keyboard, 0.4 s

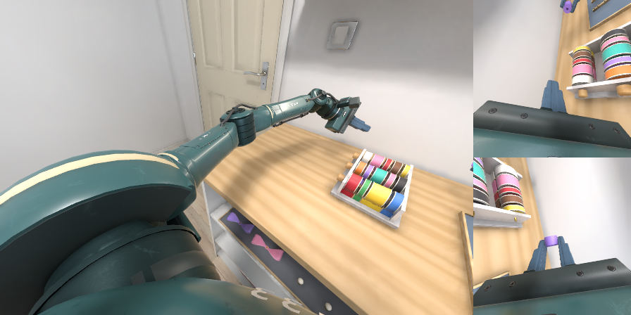R 621 253 302, 22 39 90, 35 -89 30, 23. L 447 249 502, 90 40 -16, -43 81 -39, 0. Base. Head 49 37. Camera 1185, 0 60 80, 100 0 0

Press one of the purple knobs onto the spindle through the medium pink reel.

R> x23 B 1 1 3.2
